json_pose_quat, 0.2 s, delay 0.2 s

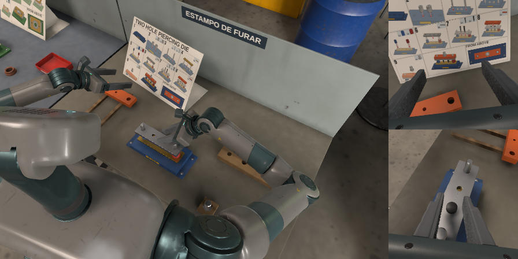R 475 68 148, -1 71 -70, 100 2 0, 34. L 647 332 205, 75 -34 -57, -42 -91 0, 100. Base. Camera -22 -252 1051, 52 20 -83, 34 -94 -1
{"right": {"position": [0.475, 0.068, 0.148], "rotation": [0.275, -0.646, -0.659, -0.270], "gripper": 0.034}, "left": {"position": [0.647, 0.332, 0.205], "rotation": [0.101, 0.866, -0.188, 0.452], "gripper": 0.100}, "base": [0.000, 0.000, 0.000]}

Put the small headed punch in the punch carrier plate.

{"right": {"position": [0.475, -0.013, 0.214], "rotation": [0.262, -0.691, -0.605, -0.296], "gripper": 0.042}, "left": {"position": [0.647, 0.332, 0.206], "rotation": [0.100, 0.866, -0.189, 0.452]}}
